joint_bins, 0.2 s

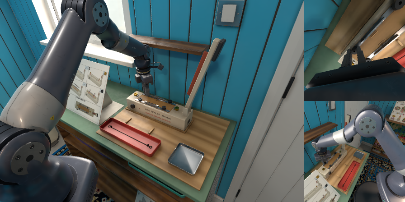R joints 25 61 60 -1 56 43, 593 -247 103, 3 -3 -100, -92 -39 -2, 18. Torso joints 584. Base. Camera -168 -311 600, 81 4 -59, 1 -100 -6

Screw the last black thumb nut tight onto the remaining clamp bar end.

129 128 128 130 128 205 26 128 128 128 128
